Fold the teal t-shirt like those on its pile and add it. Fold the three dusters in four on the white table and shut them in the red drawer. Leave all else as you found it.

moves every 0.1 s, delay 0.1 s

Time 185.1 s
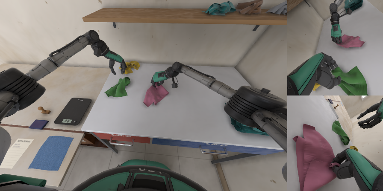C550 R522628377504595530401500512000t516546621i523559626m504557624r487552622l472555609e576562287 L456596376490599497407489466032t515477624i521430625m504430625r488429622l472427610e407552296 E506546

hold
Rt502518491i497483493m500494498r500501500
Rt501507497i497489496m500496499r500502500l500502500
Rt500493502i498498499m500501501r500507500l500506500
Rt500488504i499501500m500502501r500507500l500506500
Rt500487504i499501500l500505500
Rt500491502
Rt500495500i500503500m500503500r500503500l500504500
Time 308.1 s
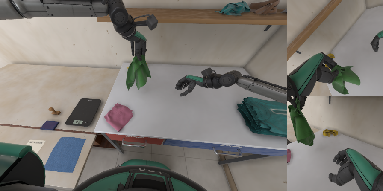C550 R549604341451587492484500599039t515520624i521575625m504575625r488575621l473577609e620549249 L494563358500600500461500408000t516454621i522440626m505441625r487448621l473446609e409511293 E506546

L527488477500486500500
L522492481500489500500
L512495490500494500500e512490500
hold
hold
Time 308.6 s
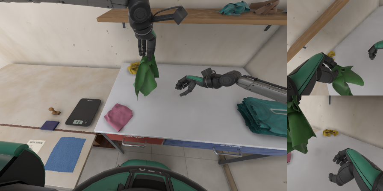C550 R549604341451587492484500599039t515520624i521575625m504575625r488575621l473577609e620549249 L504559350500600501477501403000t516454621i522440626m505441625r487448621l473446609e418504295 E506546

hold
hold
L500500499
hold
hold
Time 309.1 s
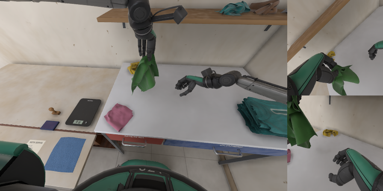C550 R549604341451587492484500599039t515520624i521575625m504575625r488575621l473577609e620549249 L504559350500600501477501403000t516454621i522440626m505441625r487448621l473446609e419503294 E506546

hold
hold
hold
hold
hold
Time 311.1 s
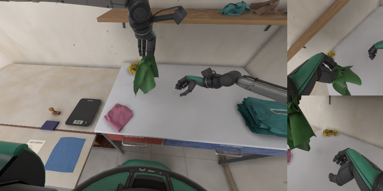C550 R549604341451587492484500599039t515520624i521575625m504575625r488575621l473577609e620549249 L504559350500600501477501403000t516454621i522440626m505441625r487448621l473446609e418503294 E506546

hold
hold
hold
hold
hold
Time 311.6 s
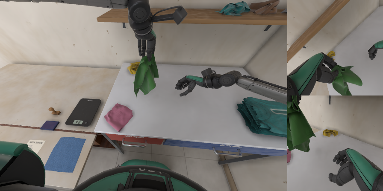C550 R549604341451587492484500599039t515520624i521575625m504575625r488575621l473577609e620549249 L504559350500600501477501403000t516454621i522440626m505441625r487448621l473446609e418503294 E506546

hold
hold
hold
hold
hold
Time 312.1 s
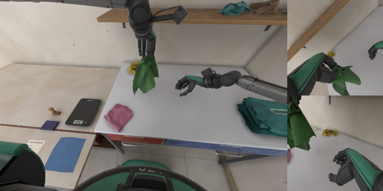C550 R549604341451587492484500599039t515520624i521575625m504575625r488575621l473577609e620549249 L504559350500600501477501403000t516454621i522440626m505441625r487448621l473446609e418503294 E506546

hold
hold
hold
hold
hold
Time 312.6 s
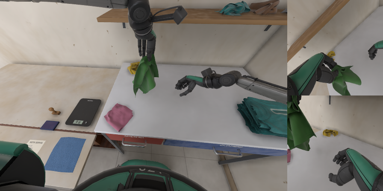C550 R549604341451587492484500599039t515520624i521575625m504575625r488575621l473577609e620549249 L504559350500600501477501403000t516454621i522440626m505441625r487448621l473446609e418503294 E506546

hold
hold
hold
hold
hold
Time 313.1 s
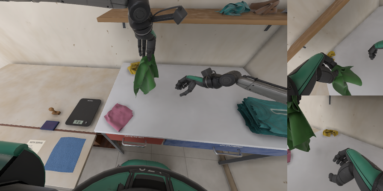C550 R549604341451587492484500599039t515520624i521575625m504575625r488575621l473577609e620549249 L504559350500600501477501403000t516454621i522440626m505441625r487448621l473446609e418503294 E506546

R493485506500502504500i500499500l500499500
R487470512500504509500i500501500m500501500r500499500
R483462516500506512500t500504500i500498500m500499500
R484466515499506512500t500501500i500499500
R484469514499506512500t500503500i500498500m500499500e497496509
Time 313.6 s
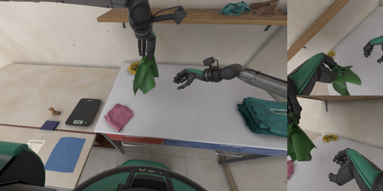C550 R543593345440580495490499599037t515521624i521574625m504574625r488574621l473576609e620549251 L504559350500600501477501403000t516454621i522440626m505441625r487448621l473446609e419503294 E506546

R484472513500506512500t500499500m500499500r500499500l500499500e497496508
R485477511500506512500t500502500i500499500
R485480510500506512500t500499500r500499500 L500499500
R484484509499506512500t500502500i500499500l500499500
R484488507500506512500t500499500m500499500r500499500
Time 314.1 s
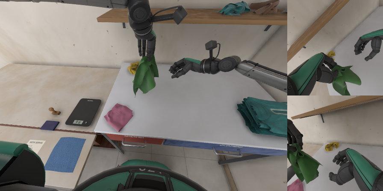C550 R535581352425566501500498600035t515522624i521572625m504573625r488573621l473575609e618548255 L504559350500600501477501403000t516454621i522440626m505441625r487448621l473446609e418503295 E506546

R484492505500506512500t500502500i500499500m500500501
R484496503500506511500t500507499i500496499m500499500
R484498502499504507500m500499500
R484501501500502503500t500497501i500501501
R483503501t500494501i500503501
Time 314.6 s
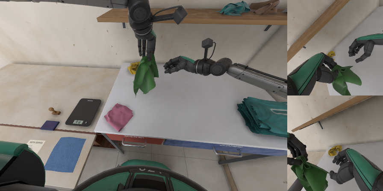C550 R527577354416553508509500600027t515528623i521568624m504572625r488572621l473575609e616550257 L504559350500600501477501403000t516454621i522440626m505441625r487448621l473446609e418503295 E506546

R484506501
R484508502
R485511502
R485515501
R486516501e493507508
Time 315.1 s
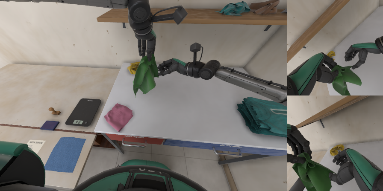C550 R519581355416553508509500600035t515522624i521572625m504572625r488572621l473575609e613553262 L504559350500600501477501403000t516454621i522440626m505441625r487448621l473446609e419503294 E506546

R490511500
R496504500500500500500
R500500500
hold
hold
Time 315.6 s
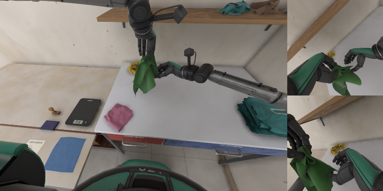C550 R515585355415553508509500600035t515522624i521572625m504572625r488572621l473575609e611554264 L504559350500600501477501403000t516454621i522440626m505441625r487448621l473446609e419503294 E506546

hold
Rt500501500i500499500r500497500l500497500
Rt500506499i500496499m500499500
Rt500502500i500498500m500498500r500499500l500499500
Rt500504500i500498500m500499500r500499500l500499500
Rt501509498i500495499m500497499
Rt500501500i500499500m501500500
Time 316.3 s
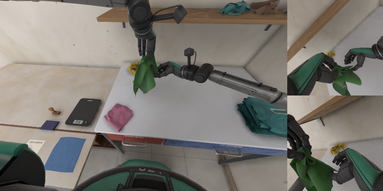C550 R515585355416553508509500600028t515526624i521569625m504570625r488570621l473572609e611554264 L504559350500600501477501403000t516454621i522440626m505441625r487448621l473446609e418503294 E506546

Rt500506499i500497500m500498500r500497500l500497500
Rt499497501i500500501m500497501l500497500
Rt500503500i500498500m500499500
Rt500497501i500500501m500499500
Rt500499501i500499500m500498500r500497500l500496500
Rt500504499i500496499m500498500
